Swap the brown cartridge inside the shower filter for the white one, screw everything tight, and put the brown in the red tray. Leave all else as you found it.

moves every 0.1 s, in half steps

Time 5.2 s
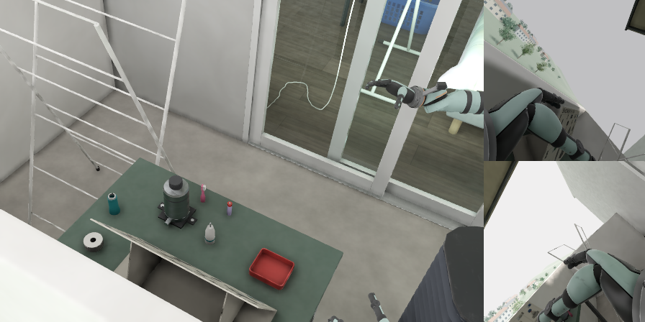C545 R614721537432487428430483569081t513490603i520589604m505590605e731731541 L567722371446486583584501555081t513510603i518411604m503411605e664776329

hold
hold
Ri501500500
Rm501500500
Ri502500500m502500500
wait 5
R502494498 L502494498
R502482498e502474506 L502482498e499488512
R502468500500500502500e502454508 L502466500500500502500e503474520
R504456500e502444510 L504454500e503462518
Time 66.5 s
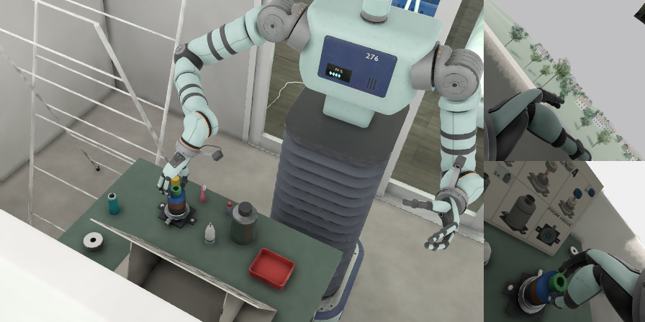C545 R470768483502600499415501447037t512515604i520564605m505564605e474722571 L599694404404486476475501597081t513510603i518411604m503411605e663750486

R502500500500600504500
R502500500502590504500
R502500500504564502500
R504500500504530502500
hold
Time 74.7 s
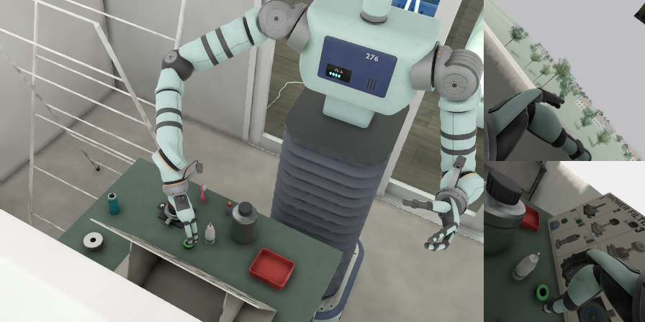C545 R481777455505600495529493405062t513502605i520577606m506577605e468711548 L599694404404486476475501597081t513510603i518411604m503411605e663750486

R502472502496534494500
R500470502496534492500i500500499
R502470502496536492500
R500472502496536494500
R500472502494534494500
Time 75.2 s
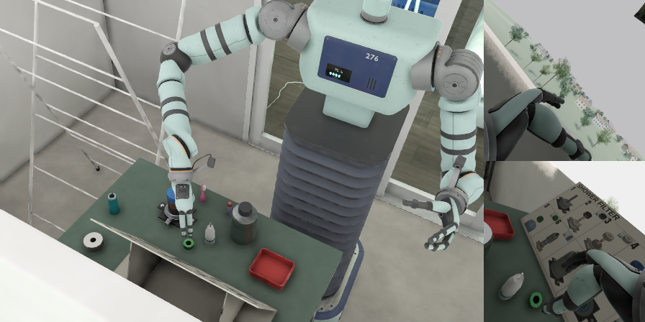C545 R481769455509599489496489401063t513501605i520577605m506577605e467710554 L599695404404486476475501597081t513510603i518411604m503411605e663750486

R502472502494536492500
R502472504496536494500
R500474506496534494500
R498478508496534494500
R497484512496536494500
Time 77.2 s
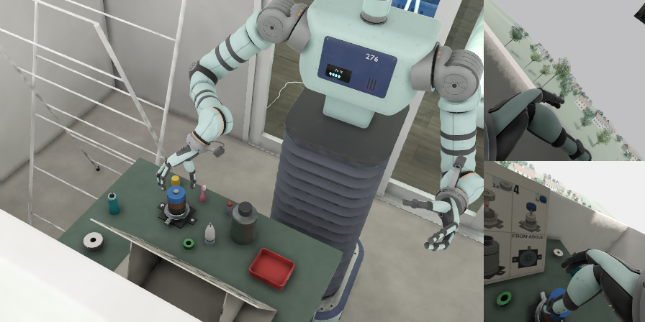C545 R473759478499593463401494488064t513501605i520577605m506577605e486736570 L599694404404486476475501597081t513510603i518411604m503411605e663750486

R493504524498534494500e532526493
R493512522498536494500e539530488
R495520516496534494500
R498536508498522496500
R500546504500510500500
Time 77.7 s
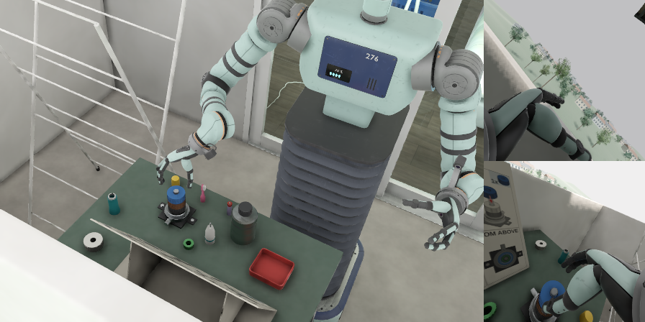C545 R471763483493592461401500517064t513501605i520577605m506577605e495743568 L599695404404486476475501597081t513510603i518411604m503411605e663750486

R502530502500504500500
hold
R500502500
hold
Rt500501500i500496500m500497500
R502508500t500503500i500494500m500495500
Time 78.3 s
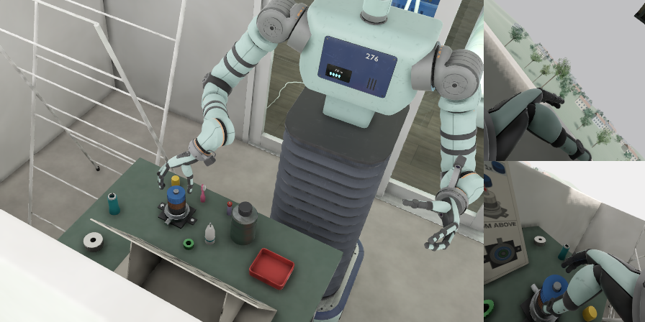C545 R471767483493592462402500519063t513501605i520577605m505577605e496744569 L599694404404486476475501597081t513510603i518411604m503411605e663750486

R502516500500502500500i500494500m500495500
R500522502t500503500i500494500m500495500e496498502
R500524502t500503500i500494500m500495500e492494506
R502522500t500503500i500494500m500495500
R500516500t500504500i500495500m500495500
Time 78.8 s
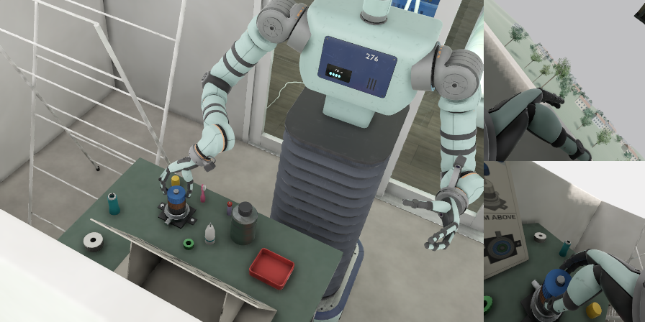C545 R471773483492592462402500520050t513506605i520567605m505569605e495743569 L599694404404486476475501597081t513510603i518411604m503411605e663750486

Ri500498500m500495500
Rt500504500i500501500m500495500
Rt500499500i499500500m500499500
Rt500505500i499496500m500497499
Rt500512499i499493499m500494498
Rt500517498i499491499m500492498
R502500500
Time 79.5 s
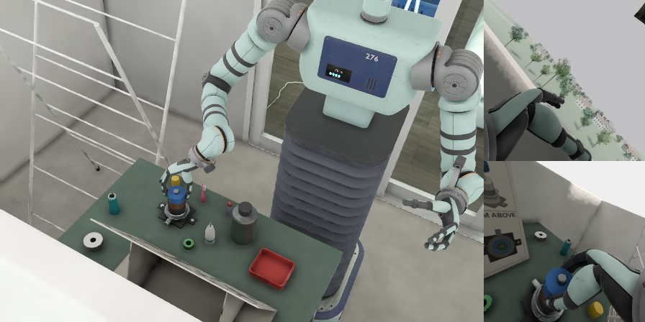C545 R471774483492592462402500520043t513510605i520565605m506565605e495743569 L599694404404486476475501597081t513510603i518411604m503411605e663750486

R502494500t500517498i499490499m500490498
R502470502500504502500t501516498
R498446504500506502500
R477438513500510500500e503504486
R453442524500514500500e492496494
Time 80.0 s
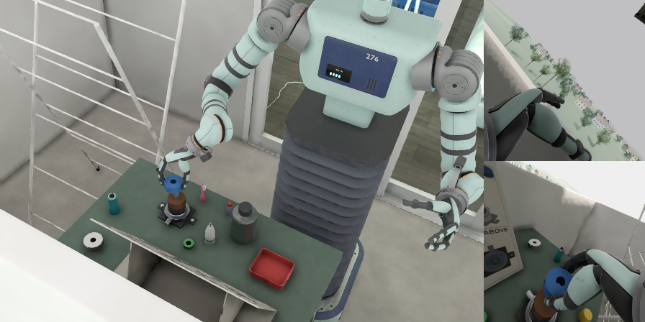C545 R467762485490592462403500526043t513509605i520564605m506565605e497744567 L599695404404486476475501597081t513510603i518411604m503411605e663750486

R428466535500514500500e477484513
R414492542500512500500e467472530
R408508546500512500500e464470536
R414518542500512502500e471472531
R443550529500514502500e487486519
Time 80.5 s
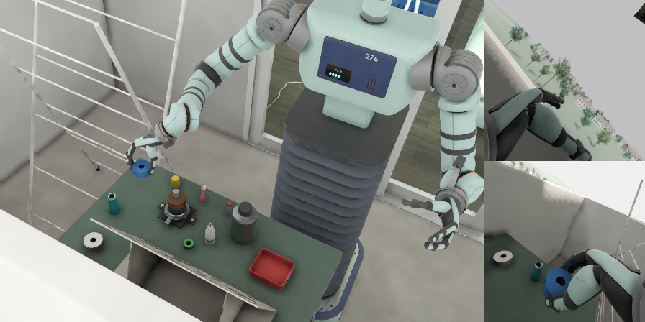C545 R444763496486592463407500537043t513509605i520564605m506564605e489738574 L599694405404486476475501597081t513510603i518411604m503411605e663750486

R471582515500514502500e504500506
R490596506500512502500e512510497
R500596502500510500500e515514489
R504582500500506500500e513512489
R504564500500504500500e508508490
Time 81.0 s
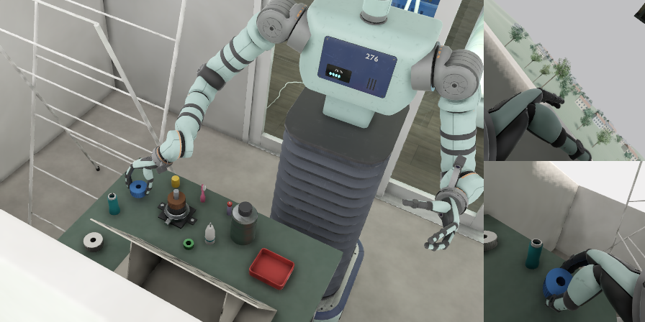C545 R441787497482592465411500546043t513509605i520564605m506564605e491740573 L599694404404486476475501597081t513510603i518411604m503411605e663750486

R504546502
R504530500
R502514500
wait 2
Rt500509499i500496499m500496499
Rt500499500i500499500m500499500
R500498500i500501500m500501500
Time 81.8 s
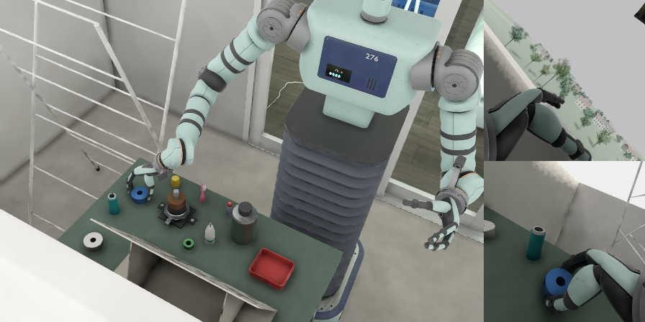C545 R442792497482592465411500546044t513508605i520564605m506565605e492741572 L599694404404486476475501597081t513510603i518411604m503411605e663750486

R500490500t500499500i500502500m500502500
R502466500t500499500i500503500m500503500
R502442502500498500500t500498500i500503500m500503500
R500420502500492500500t500493500i500510500m500510500e485486517
R502402500500488502500i500511500m500510500e479480517
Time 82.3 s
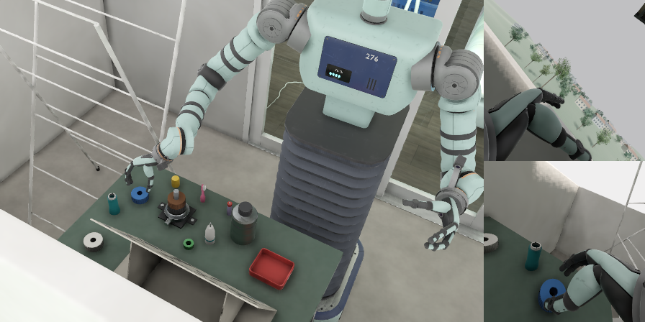C545 R442780497483592465410500544053t513504605i520569606m506570606e491739574 L599694404404486476475501597081t513510603i518411604m503411605e663750486

R508398496498486502500t500496500e483484511
R521406489498486500500t500499500e490490500
R553438474500486500500i500501500e505508484
R582472462500486500500t500501500e521524471
R594490454500486500500e532532463
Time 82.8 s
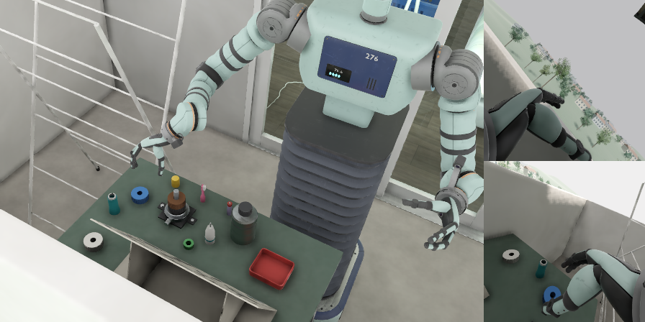C545 R453759492487592462405500532065t513501605i520578605m506577605e491739573 L599695405404486476475501597081t513510603i518411604m503411605e663750486

R592500454500486500500e534530464
R576526463498486500500e523518481
R555552477498486500500e510506502
R529562489e500498510
R508558498500496498500e493494512
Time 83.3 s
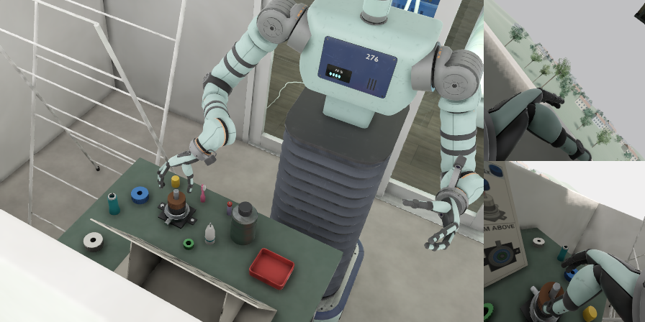C545 R471768483491591460402499521064t513501605i520578605m506577605e496744569 L599694404404486476475501597081t513510603i518411604m503411605e663750486

R500534500
hold
R500502502
hold
Rt500502500i500498500m500497500
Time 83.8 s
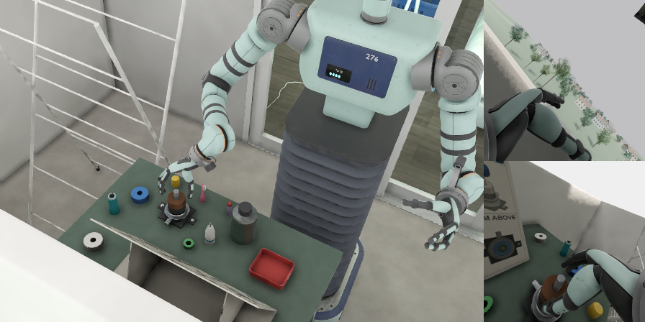C545 R471773483492591460402500520064t513501605i520578605m506577605e495743570 L599694404404486476475501597081t513510603i518411604m503411605e663750486

R502508502t500504500i500496500m500495500
R502516502t500504500i500496500
R500522502t500504500i500496500m500495500
R500524502t500504500i500496500m500495500
R500522500t500504500i500496500m500495500
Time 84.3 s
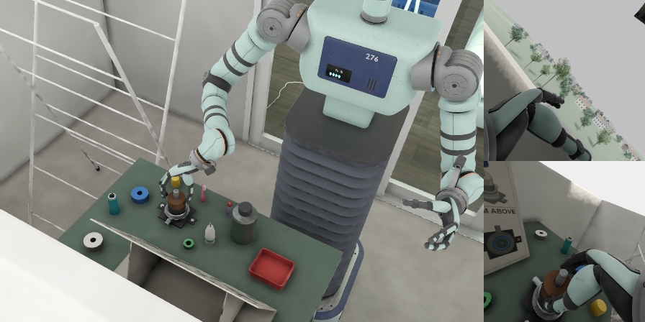C545 R471777483492591460402500520053t513506605i520572605m506571606e495743571 L599694404404486476475501597081t513510603i518411604m503411605e663750486

R500516500t500504500i500495500m500495500
Rt500504500i500495500m500495500
Rt500504500i500495500m500494500
Rt500499500i500495500m500500499
Rt500503500i500499500m500498499
Rt500510499i499497499m499495498
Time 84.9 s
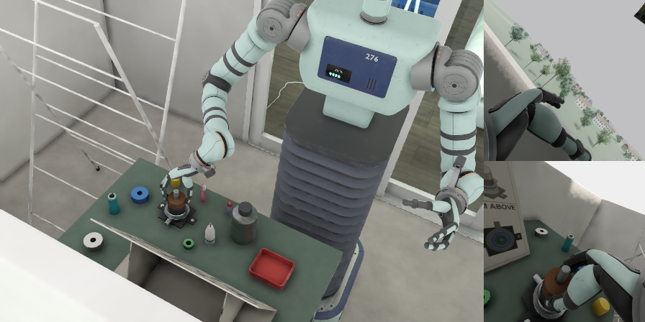C545 R471779483492591460402500520046t513508605i520567606m506567605e495743571 L599694404404486476475501597081t513510603i518411604m503411605e663750486

Rt501517498i499494499m499492498
Rt501517498i499493499m500492498
R502494500t501518497i499491499m500490498
R500470500500496500500e492494502
R500442500500492500500e488490503
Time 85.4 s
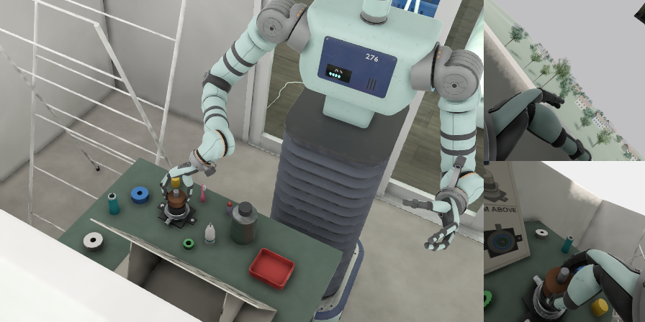C545 R471776483492591460402500519043t513511604i520566605m505566605e495743571 L599694404404486476475501597081t513510603i518411604m503411605e663750486

R504418498500490500500t500517498e488492497
R512410491500488500500e493498484
R538438466500486500500e506510460
R561476443500486500500e517516439
R571502431500486500500e523518433
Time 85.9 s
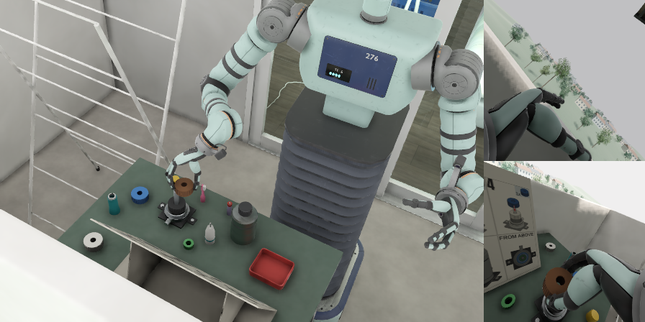C545 R479759476497591459400500507043t513510605i520566605m505565605e495743563 L599694405404486475475501597081t513510603i518411604m503411605e663750486

R575514429500486500500e527514433
R575518429500486500500e527510435
R575518429498486500500e527506435
R575518429498488500500e527502435
R577518431500488500500e527496435
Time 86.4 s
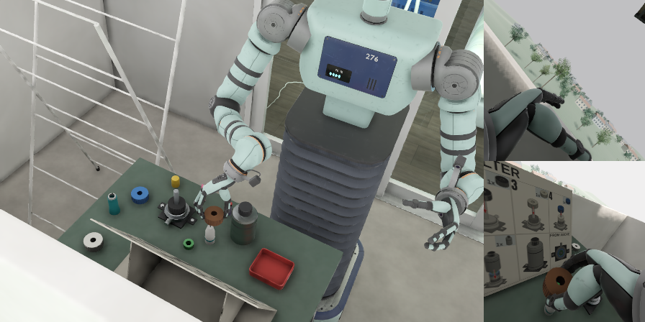C545 R499763456502591459400499494043t513510605i520566605m505565605e503746544 L599694404404486475475501597081t513510603i518411604m503411605e663750486

R579518436500486498500e529494439
R583518442498486498500e533496445
R590518456498486500500e538500456
R597518470500486500500e544502466
R597518478500486498500e543500472
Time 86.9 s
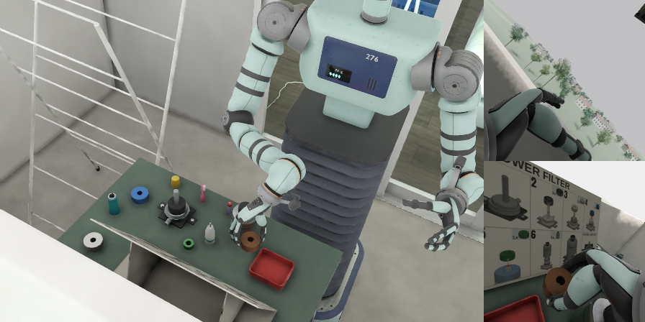C545 R524768441507592460402499482043t513510605i520566605m505565605e513745529 L599695404404486475475501597081t513510603i518411604m503411605e663750486

R589522484498488498500e539500478
R560532491498490498500e519498487
R528540497500492498500e500498496
R508528500
R500508502500498500500
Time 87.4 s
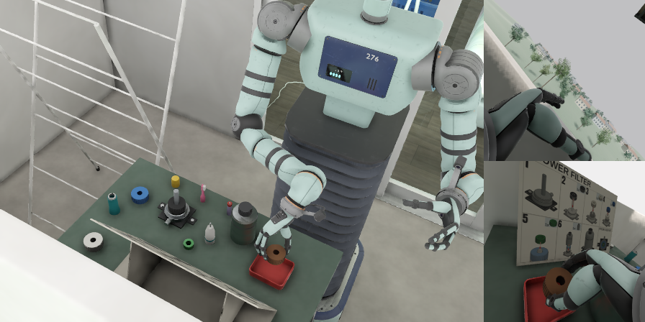C545 R538776438510591461403500474043t513510605i520566605m505565605e518745526 L599695404404486476475501597081t513510603i518411604m503411605e663750486

R500500502
hold
R500504502
R498526500
R498548498498500498500
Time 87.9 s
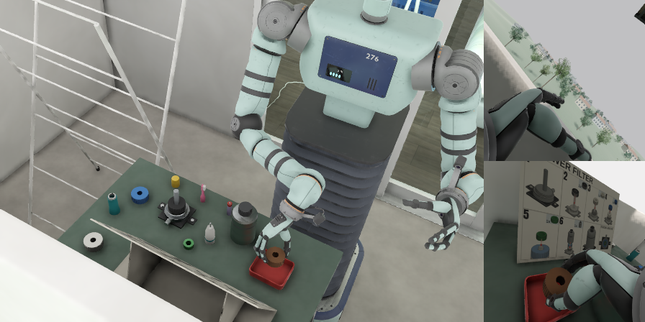C545 R538780438511591461404500473043t513510605i520566605m505565605e518745526 L599695404404486476475501597081t513510603i518411604m503411605e663750486

R498554498
R498552500e494496496
R500540502e494496496
R500524502
R500512502
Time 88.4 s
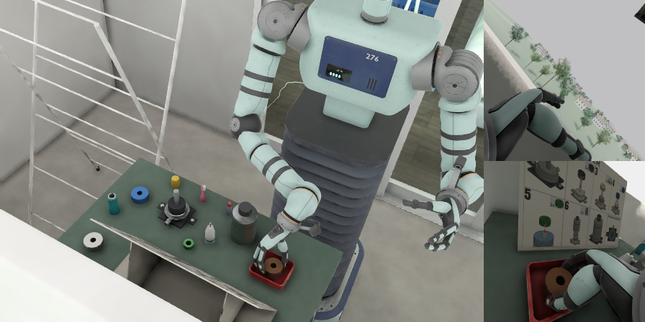C545 R538791438511591460404500473043t513510605i520566605m505565605e517744525 L599695404404486476475501597081t513510603i518411604m503411605e663750486

hold
hold
Rt500513498i500494499m500493499
Rt500504500i500498500m500498500
R500498502t500499500i500501500m500501500
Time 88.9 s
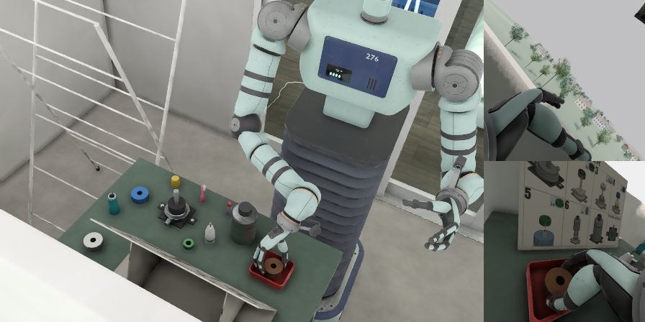C545 R538791438511591460404500473044t513509605i520566605m505566605e517744525 L599695404404486476475501597081t513510603i518411604m503411605e663750486

R500490502t500499500i500502500m500501500
R500468502t500499500i500502500m500502500
R496444502t500498500i500502500m500502500
R484424505500502500500t500495500i500506500m500507500e492500506
R465418510500504500500t500494500i500507500m500508500e484500509
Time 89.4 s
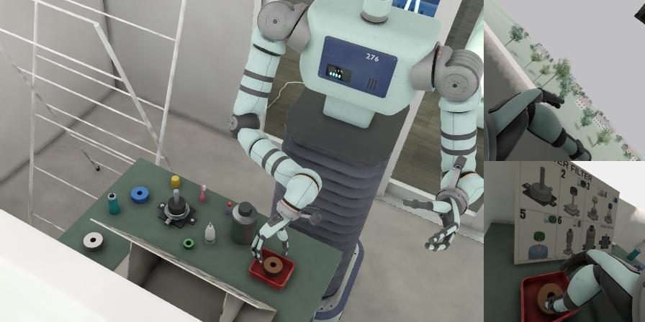C545 R535777439511591460403501474054t513505605i520571605m505571605e517745526 L599694404404486476475501597081t513510603i518411604m503411605e663750486

R437440517500506500500t500497500m500506500e467500521
R411466524e446496532
R401476525498504500500e438492537
R399478525498504500500e438488537
R399480527500504502500e440484537
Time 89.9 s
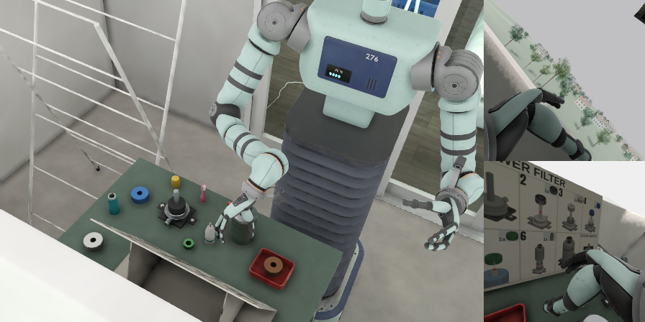C545 R510767445510591459403501478059t513503605i520575605m505575605e503743535 L599695404404486476475501597081t513510603i518411604m503411605e663750486

R401478527500506502500e442478537
R401478525e444474537
R401480525500504500500e444472537
R401480527500504500500e446470538
R401478527500504500500e450466538
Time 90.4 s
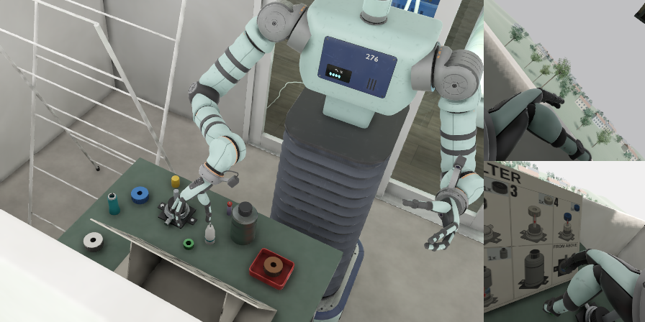C545 R482761452508591459402501482060t513503605i520575605m505575605e487736546 L599695404404486476475501597081t513510603i518411604m503411605e663750486

R401478525498504500500e454462536
R403478526498506500500e458462534
R401478525e461462530
R401478521500504502500e465462524
R399478511500504502500e471462511
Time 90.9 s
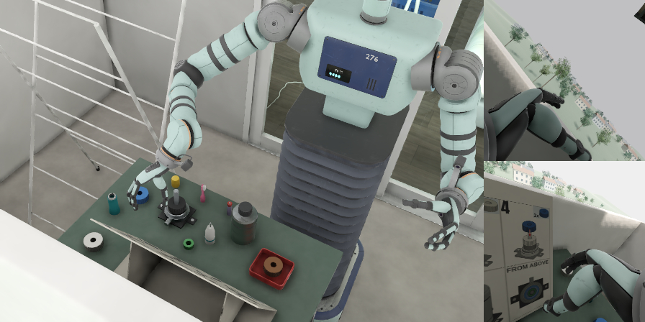C545 R454755458506590458401500486060t513503605i520575605m505575605e475725555 L599694404404486476475501597081t513510603i518411604m503411605e663750486

R400478501500504500500e476462497
R398478493498506500500e479464485
R398478489
R400478487500504502500
R404486488500506502500
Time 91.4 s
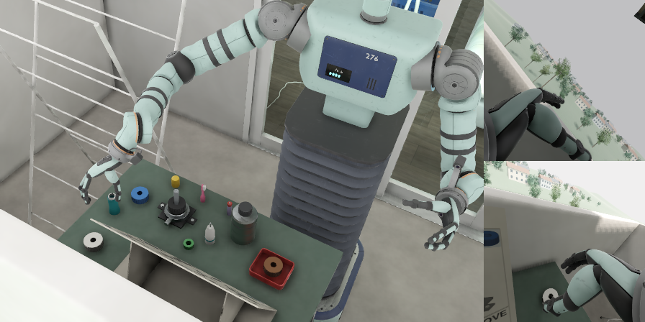C545 R425749456505590457401501490060t513503605i520575605m505575605e470715550 L599694404404486476475501597081t513510603i518411604m503411605e663750486

R424524491498506500500
R452564494498506502500
R478590497
R496604500500504502500
R504606500
